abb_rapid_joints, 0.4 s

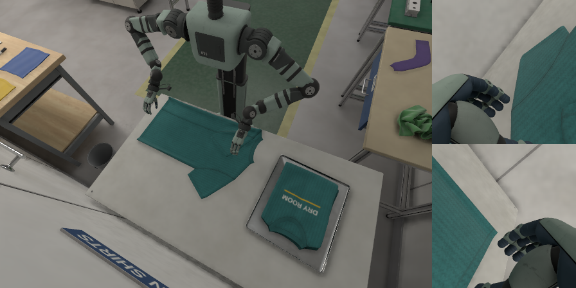R joints -7 83 122 129 -36 37 -118, 362 -316 890, 28 0 -96, 96 1 28, 50, tips 13 8 105, 18 71 106, 3 71 105, -10 71 102. L joints 2 66 122 128 -33 49 -129, 398 245 890, 28 0 -96, -96 0 -28, 53, tips 12 -7 105, 18 -72 105, 3 -72 105, -11 -72 102. Torso joints 840. Base. Camera 836 429 1859, -38 -26 -89, -44 90 -8
T_ROB_R: MoveAbsJ [-7.1,82.7,122.2,128.7,-36.1,36.7,-118.4], vmax, fine, tool0;
T_ROB_R: g_MoveTo 50.1;
T_ROB_R: Set_thumb [12.8,8.2,104.5];
T_ROB_R: Set_index [17.7,71.0,105.6];
T_ROB_R: Set_middle [3.2,70.8,105.3];
T_ROB_R: Set_ring [-10.1,71.2,101.8];
T_ROB_L: MoveAbsJ [2.0,66.0,122.2,128.4,-32.7,49.3,-129.3], vmax, fine, tool0;
T_ROB_L: g_MoveTo 52.5;
T_ROB_L: Set_thumb [12.4,-6.6,104.6];
T_ROB_L: Set_index [17.6,-71.7,105.2];
T_ROB_L: Set_middle [3.3,-71.7,105.2];
T_ROB_L: Set_ring [-10.5,-72.1,102.5];
Set_torso [839.6];
Set_base [0.0,0.0,0.0];

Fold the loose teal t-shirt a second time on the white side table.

T_ROB_R: MoveAbsJ [14.7,79.0,122.7,121.4,-0.5,40.8,-96.7], vmax, fine, tool0;
T_ROB_R: g_MoveTo 50.3;
T_ROB_R: Set_thumb [12.9,8.3,104.5];
T_ROB_R: Set_index [17.6,70.7,105.6];
T_ROB_R: Set_middle [3.2,70.6,105.3];
T_ROB_R: Set_ring [-10.1,71.0,101.8];
T_ROB_L: MoveAbsJ [25.3,56.2,123.8,115.3,10.8,55.9,-98.9], vmax, fine, tool0;
T_ROB_L: g_MoveTo 52.7;
T_ROB_L: Set_thumb [12.6,-6.2,104.6];
T_ROB_L: Set_index [17.6,-71.0,105.2];
T_ROB_L: Set_middle [3.4,-71.2,105.2];
T_ROB_L: Set_ring [-10.5,-71.5,102.5];
